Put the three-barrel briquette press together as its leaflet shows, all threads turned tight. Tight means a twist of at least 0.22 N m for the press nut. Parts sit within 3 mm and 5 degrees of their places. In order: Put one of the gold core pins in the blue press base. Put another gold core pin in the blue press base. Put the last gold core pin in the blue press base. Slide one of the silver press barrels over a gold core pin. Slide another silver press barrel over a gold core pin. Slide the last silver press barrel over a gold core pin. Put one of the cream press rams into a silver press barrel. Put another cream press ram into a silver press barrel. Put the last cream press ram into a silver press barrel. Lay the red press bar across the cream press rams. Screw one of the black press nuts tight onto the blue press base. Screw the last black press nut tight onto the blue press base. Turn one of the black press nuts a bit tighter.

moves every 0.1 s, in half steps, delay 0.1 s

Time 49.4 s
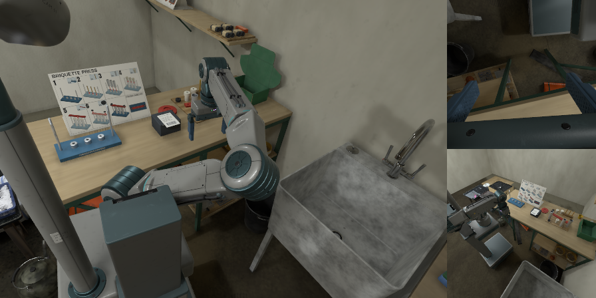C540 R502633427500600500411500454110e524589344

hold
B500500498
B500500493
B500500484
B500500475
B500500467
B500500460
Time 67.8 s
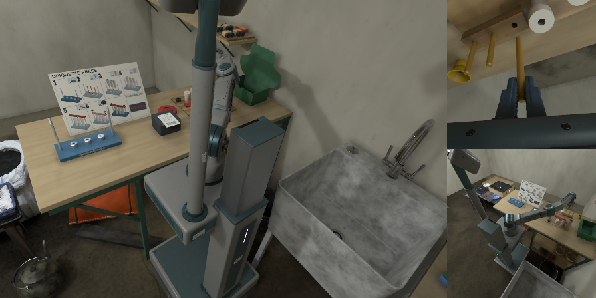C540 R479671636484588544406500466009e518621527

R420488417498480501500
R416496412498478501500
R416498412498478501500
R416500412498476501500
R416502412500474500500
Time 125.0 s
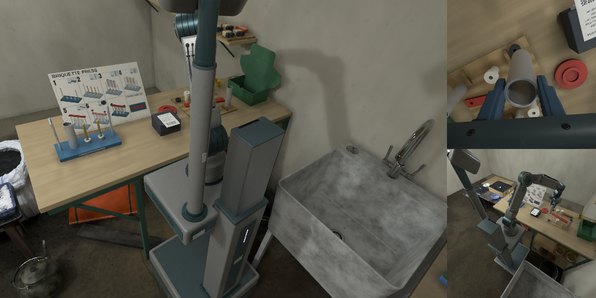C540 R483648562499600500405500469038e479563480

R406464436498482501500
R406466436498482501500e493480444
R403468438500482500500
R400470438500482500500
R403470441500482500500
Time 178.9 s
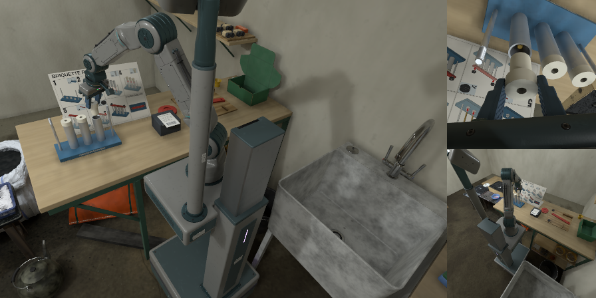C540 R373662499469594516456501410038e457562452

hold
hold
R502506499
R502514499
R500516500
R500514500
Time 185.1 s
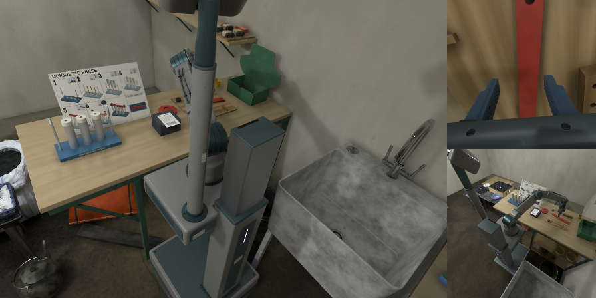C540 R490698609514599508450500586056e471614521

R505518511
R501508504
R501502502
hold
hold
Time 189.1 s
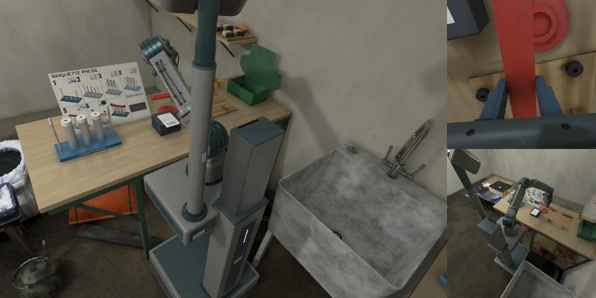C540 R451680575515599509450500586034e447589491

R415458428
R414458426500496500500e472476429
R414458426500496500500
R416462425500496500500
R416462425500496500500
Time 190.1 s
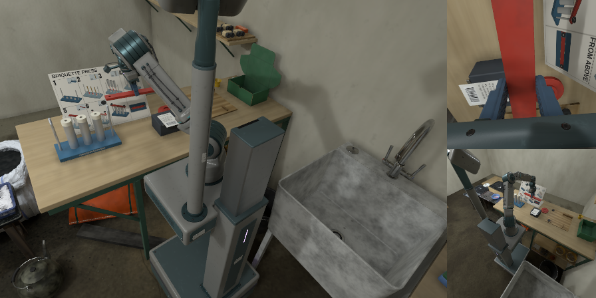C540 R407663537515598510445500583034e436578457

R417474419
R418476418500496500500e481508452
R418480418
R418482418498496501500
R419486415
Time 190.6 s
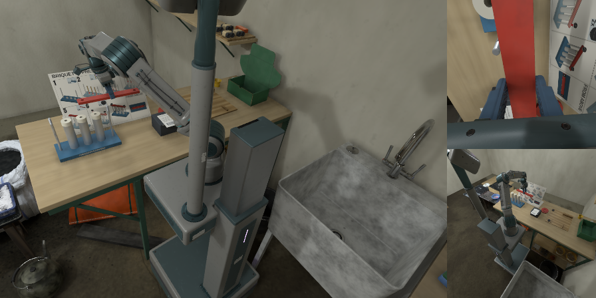C540 R385658515515598511443500582034e432580444

R419490415501496502500
R422494416
R428498421
R439502433498498501500
R462510456
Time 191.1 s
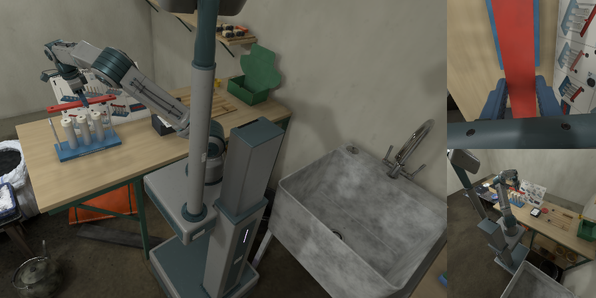C540 R365658494514598511441499581034e427585436

R481512477
R495506493
R499498498
hold
hold
hold
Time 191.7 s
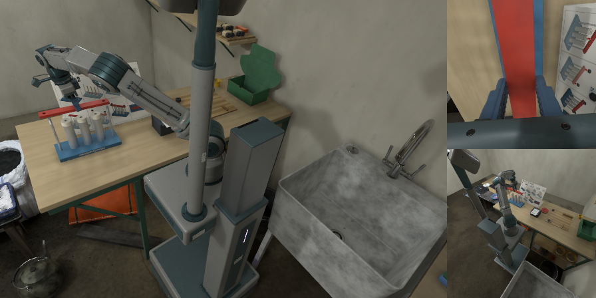C540 R361661490514598511441500580034e425589434

R503494500
hold
R503492500
hold
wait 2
R508500501
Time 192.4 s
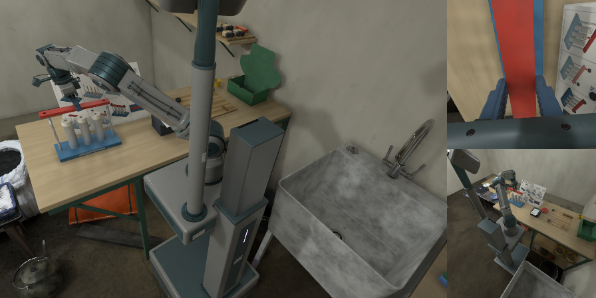C540 R361660490514598511441500580034e425588434

R513506505
R512510504
R507508503
R503508500
R503510500
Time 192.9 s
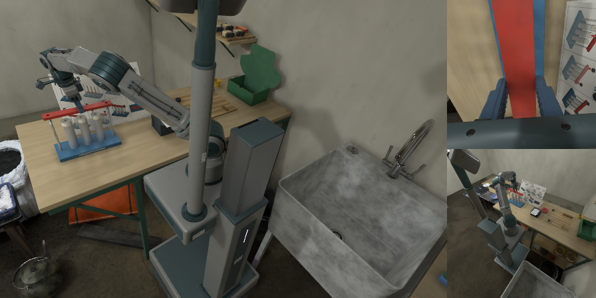C540 R363664491514598511440500580034e425588434

R502512499
R502516499
R500518500e493512493
R500518500
R502514499
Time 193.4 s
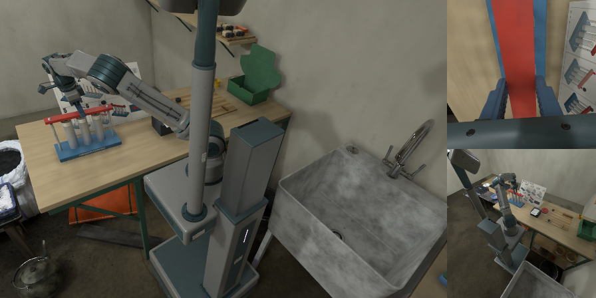C540 R363669491514598511441500580034e424590433

R502508499
hold
R500498500
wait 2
R500502500500498500510
R500502500500498500508
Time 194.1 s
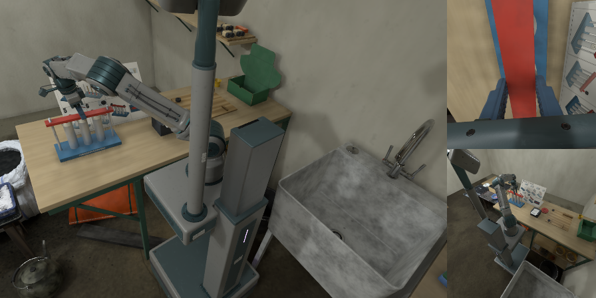C540 R363671491514598510440500580034e423591433

hold
hold
R503492500
R503478500
R510464508500496500500
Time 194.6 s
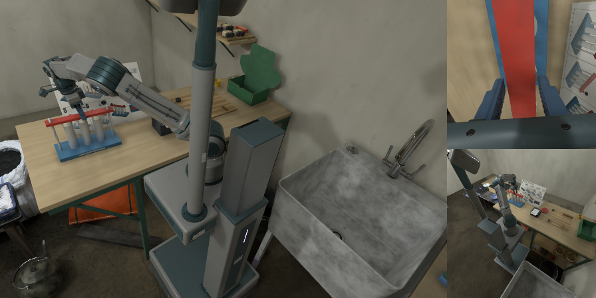C540 R364671491514598511440500580042e424590433

R524454520501488502500
R545456539498476501515
R567464558498462501500
R583478569498452501500
R590488569497448502500
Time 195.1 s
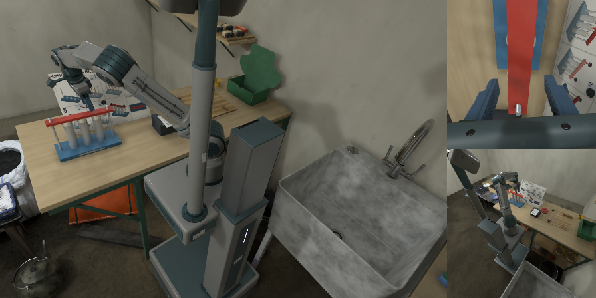C540 R374661500510599513424500566057e433578437

R590498566497444502500
R591504568497440500500
R592510565497436500500
R592514562496434501500
R593516559496432501500
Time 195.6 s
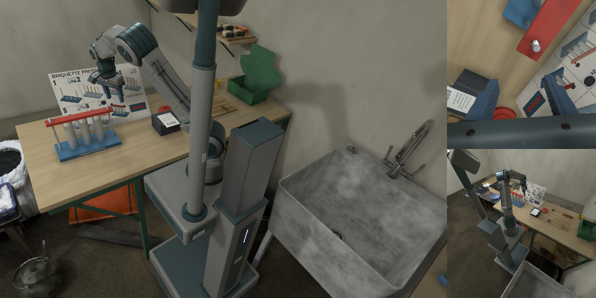C540 R395661516503599513403500524057e445568446

R595520558496430498500
R593524557496428498500e546486551
R595526556496426498500e542492553
R596528553496424498500
R596530553496424498500
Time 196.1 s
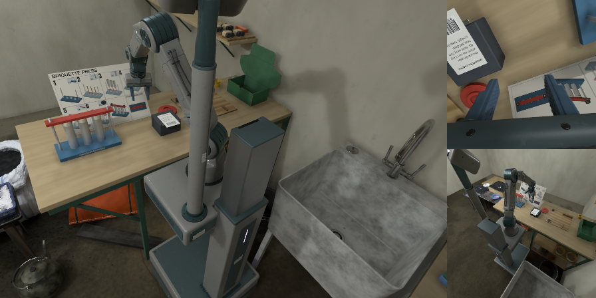C540 R419667531496600509408500462057e459563460

R596534553497426495500
R594536551497426495500
R595536548497428495500
R598538549498428497500
R596542550499430496500
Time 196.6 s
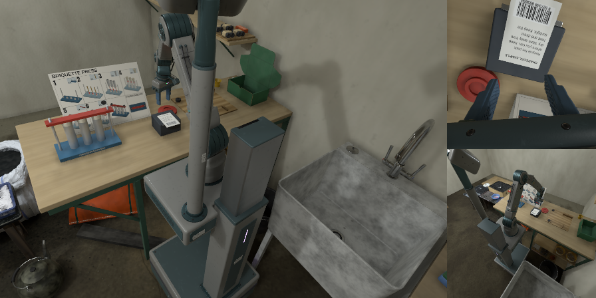C540 R444676544495600502451500413057e469564476

R595542548499432496500
R594542547499436496500
R595544548502438496500
R594546551502442496500e539530556
R593548549500446497500
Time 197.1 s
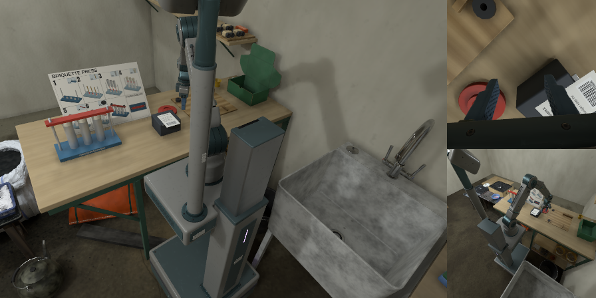C540 R468687557498600500509500400057e480570492

R585546548500452497500
R574544543502460496500
R552538532503472498500
R528532519502484499500
R512522506500492500500
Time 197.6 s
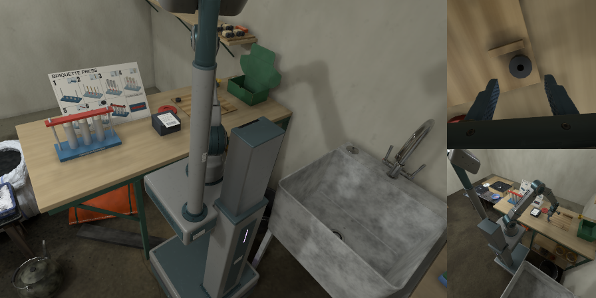C540 R489699569501600501547500412057e491580506

R503510500
hold
hold
hold
hold
R498500501
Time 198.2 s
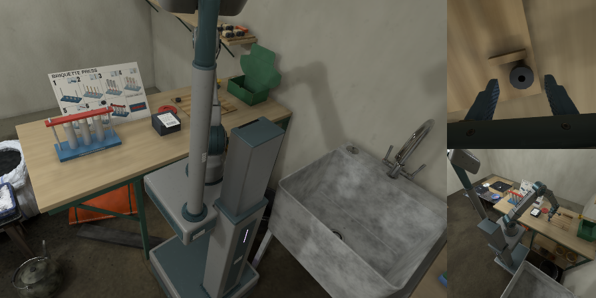C540 R490701569501600500549500413057e491581507

hold
hold
hold
R498512497
R497524495
R497532495498502501500
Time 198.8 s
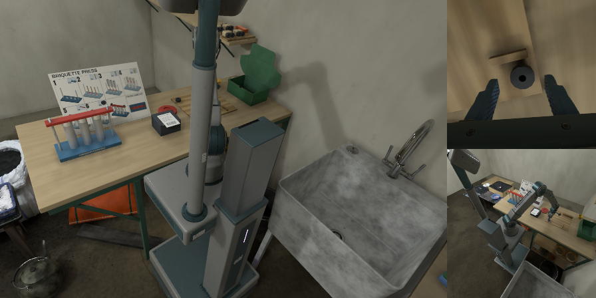C540 R490702569501600500549500413057e491581507

R499532498
R500530500
R498524501
R499516498
R500508500
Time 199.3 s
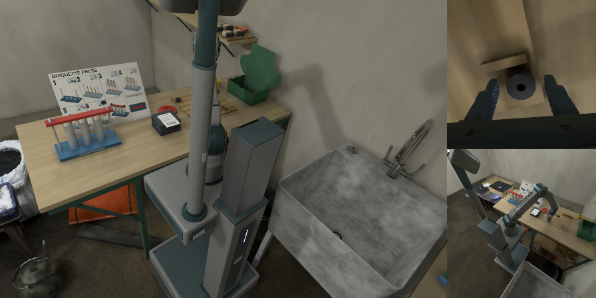C540 R489710569500600500548500412057e491585511

R500504500
hold
hold
R500500500500500500472
hold
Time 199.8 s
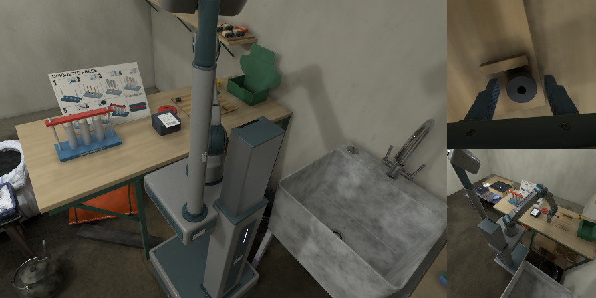C540 R489711569500600500548500412057e491586511

hold
hold
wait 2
R499484498
R497466495500498500500
R481444487500492500500
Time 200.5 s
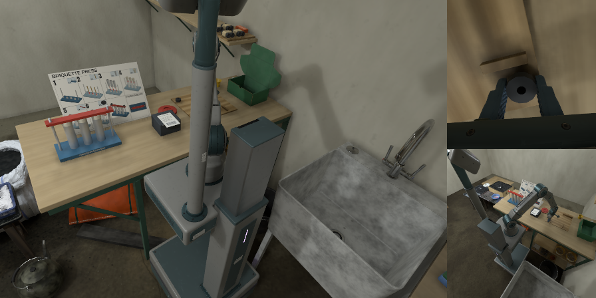C540 R489708569500600500549500413034e491584510

R462434473500484500500
R440432459500478500500e474448445
R424436448500472500500
R415442445500468500500
R414448443500466500500
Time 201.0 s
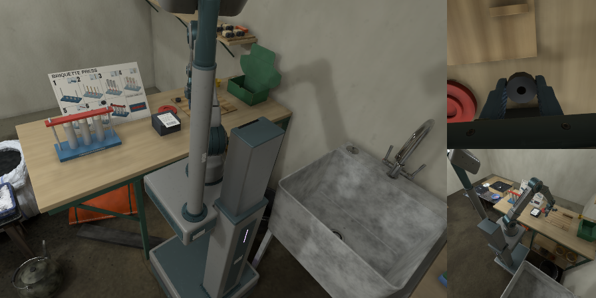C540 R475693559500600500564500423034e487574499

R413452441497466500500
R409454444497464500500
R408456445500462500500
R408456445500460500500
R408458442498458501500
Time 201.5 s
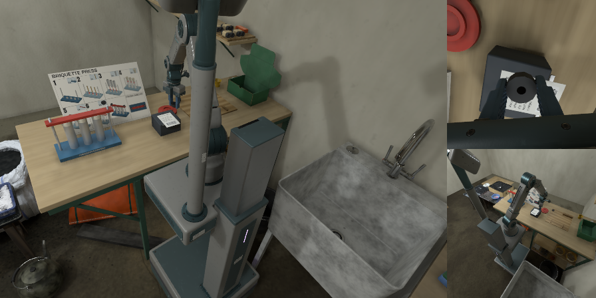C540 R452681545500600500585500447034e482565486

R407458443498458501500
R408460445500456500500
R405460444500456500500
R405464444500456500500e474496474
R405464444498456501500e472498478
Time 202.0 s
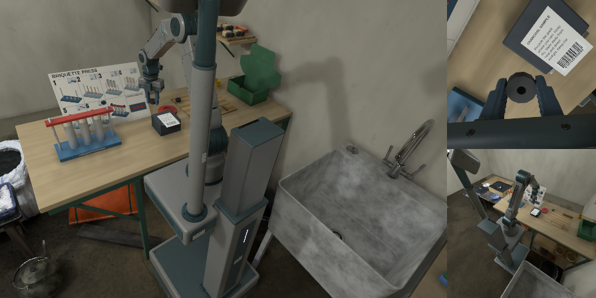C540 R428670530501600500599499484034e477562477

R404466443498454501500
R404468443500454500500
R404472443500454500500
R404472443498456501500
R404476443498456501500
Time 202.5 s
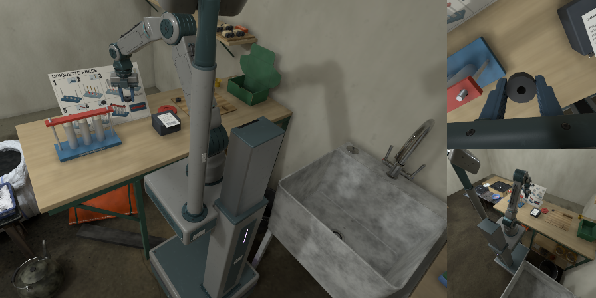C540 R403662515501600500597499525034e469562473

R403478441501456502500
R403482438501458502500
R403484438500460500500
R403488438500460500500
R400492438498462501500
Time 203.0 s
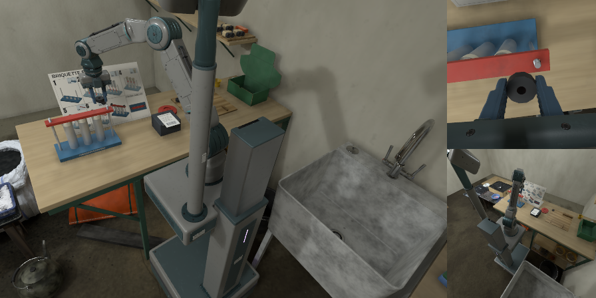C540 R378657499501600500581499559034e458568473

R402494437500464503500
R405498437501464502500
R404504436501466502500
R405510434500470500500
R414514440500476500500
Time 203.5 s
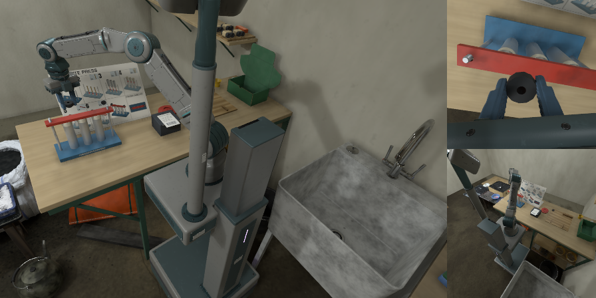C540 R353656483500600500558500582034e441580470

R428518450500480500500
R455520468500486503500
R477520484500492503500
R494510495
R499504498
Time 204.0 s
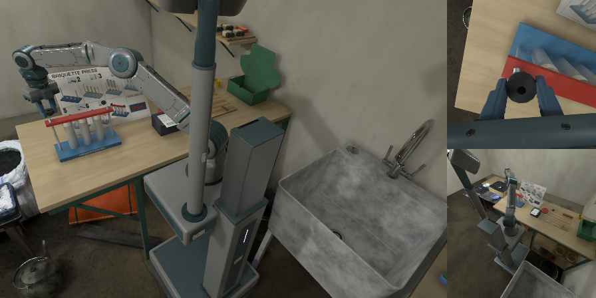C540 R340661474500600500546500589034e427593465

hold
hold
hold
hold
R496506498
R492512496
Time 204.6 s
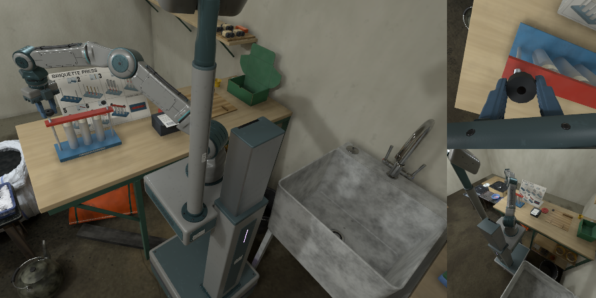C540 R340661474499600500546500589034e427594465

R492516496
R496514498
R500512500
R500514500
R500516500
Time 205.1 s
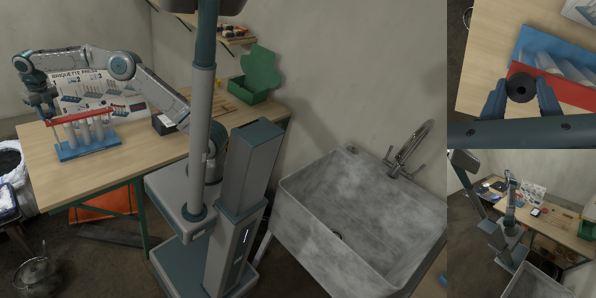C540 R339664473499600500546500589034e426596465

R502516499
R502510499
hold
hold
R501504502500524500500
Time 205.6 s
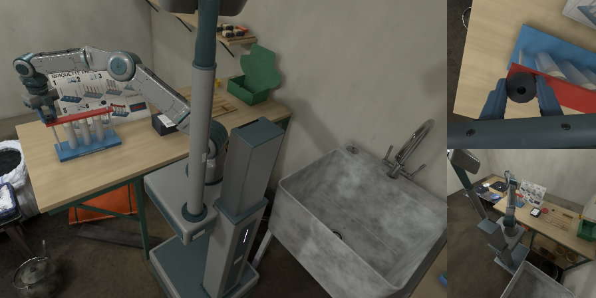C540 R339667473499600500546500589034e425596465

R501504502500552500500
R501504502499586498500
R500504500499610498500
R501504502499622498500
R501504502499624498500
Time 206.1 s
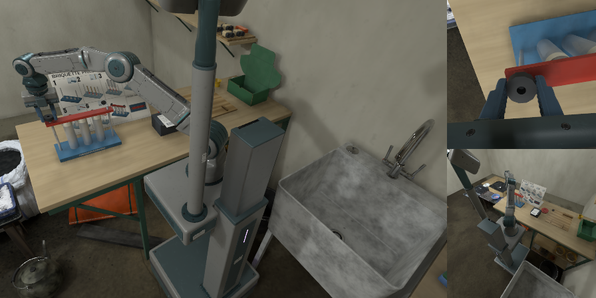C540 R338667473500600500595500532034e425595462

R503504500499626498500e493496473
R503504500500626497500
R503504500500626497500
R503504500499626498500
R503504500499624498500
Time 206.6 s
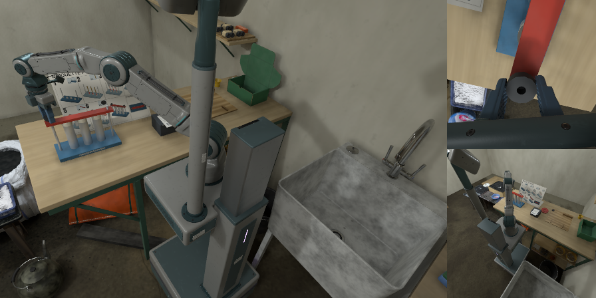C540 R338667473500600500578500438034e424595457

R503504500499624498500
R504504499499626498500
R504504499499626498500
R504504499498626497500
R504504499496626498500
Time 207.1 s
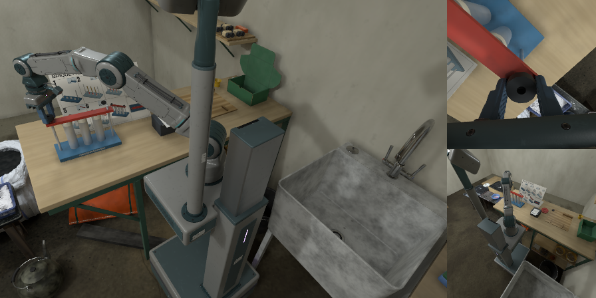C540 R338667473499600500479500402034e423594452

R504504499497624500500
R504504499499624498500
R503504498499626498500
R503502498497626500500
R503502498497626500500
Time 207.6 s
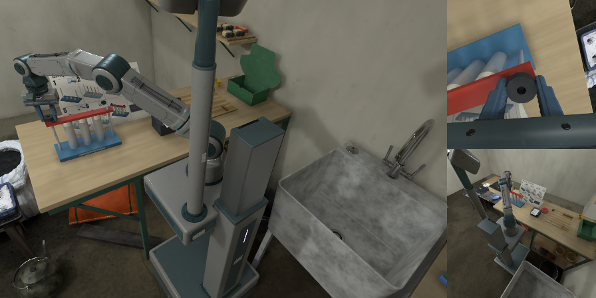C540 R338667473499600500403499475034e422595447

R503502498499626498500
R502502499499624498500
R502502499500624500500e492508474
R502502499500624500500
R502502499499620498500
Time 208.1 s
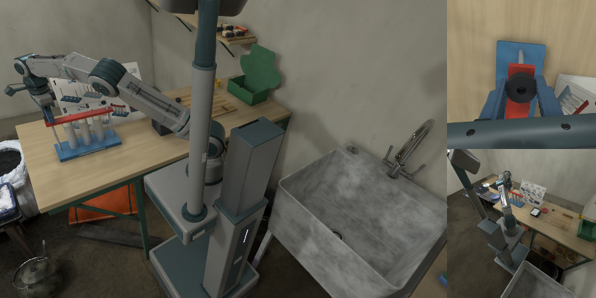C540 R339667473499600500443500582034e420597440

R502502499499600498500
R502502499500574500500
R500502500500540500500
hold
hold
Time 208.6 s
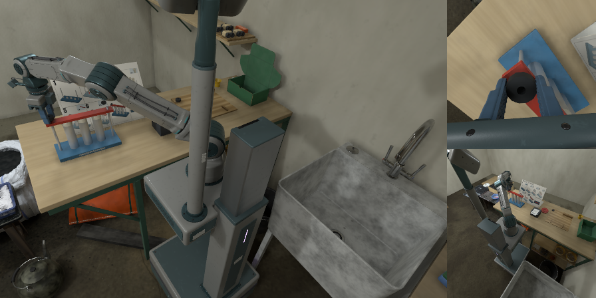C540 R339667473500600500496500600034e419598438

hold
R500502500500500500510
hold
hold
hold
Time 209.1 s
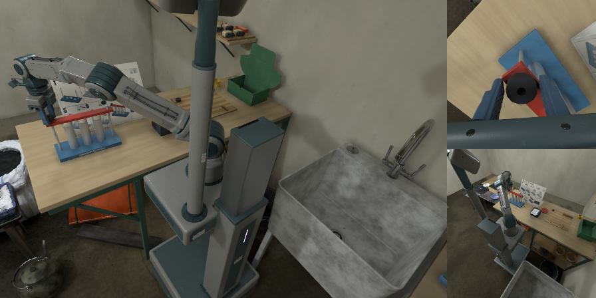C540 R339668473500600500496500600044e419598438

R500500500500486500500
R500500500500462500500
R500498500500432500500
R502498499500402500500
R500500500500384500500
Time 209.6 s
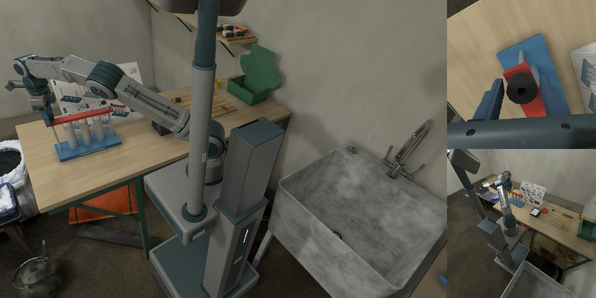C540 R339668473500600500462500593044e419598439

R501500502500378500500
R500498500500376500500
R500498500500376500500e504496517
R500500500500376500500
R501500502500376500500
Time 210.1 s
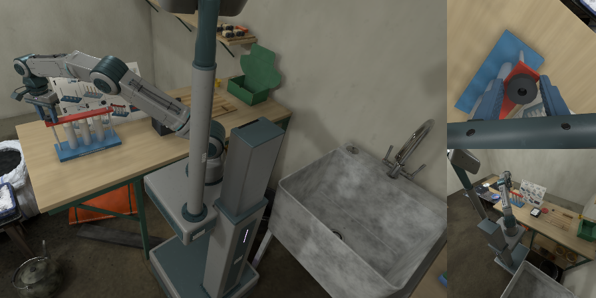C540 R338668473499600500400499498044e421595445

R503500500500376500500
R500498500500376500500
R500500500500376500500
R500500500500378500500
R501500502500378500500
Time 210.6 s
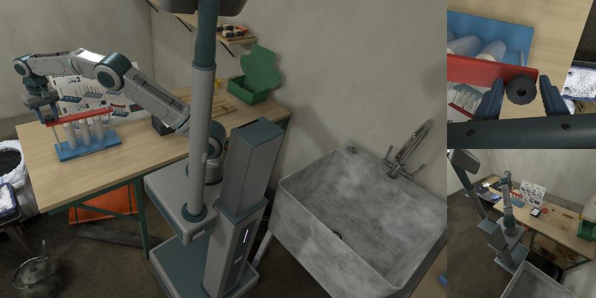C540 R339668473500600499448499414044e422595449

R500500500500376500500
R500500500500376500500
R502500499500376500500
R502498499500376500500
R501500502500376500500
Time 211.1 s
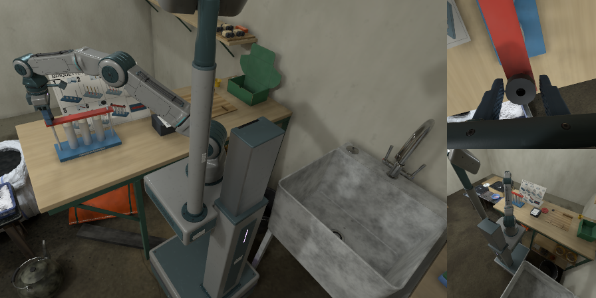C540 R339667473500600499553499415044e423595455

R501500502500376500500e502502513
R500500500500378500500
R499498498500378500500
R501500502498376501500
R501500502498376501500
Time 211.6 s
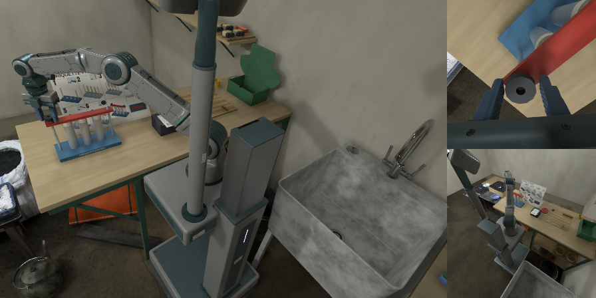C540 R339667473501600500598499521044e424596460

R500500500501376502500
R499500498501390502500
R500500500500414500500
R501500502500444500485
R500500500500474500500
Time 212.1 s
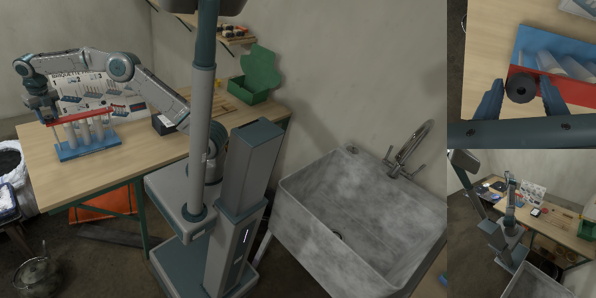C540 R339667473500600500551500586044e425596464

hold
hold
R502500499500514500500
R502500499500538500500
R502500499500568500500
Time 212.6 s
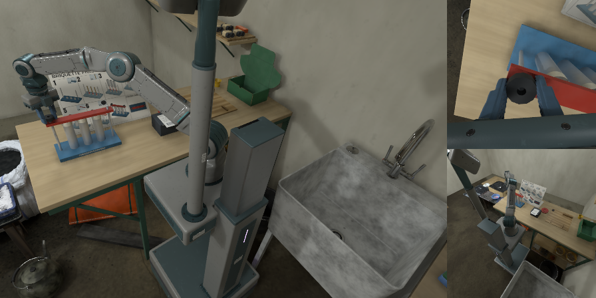C540 R338667473500600500551500586034e425596464

R503500500500598500500
R503500500500616500500
R503500500500624500500
R503500500500626500500
R503500500500624500500
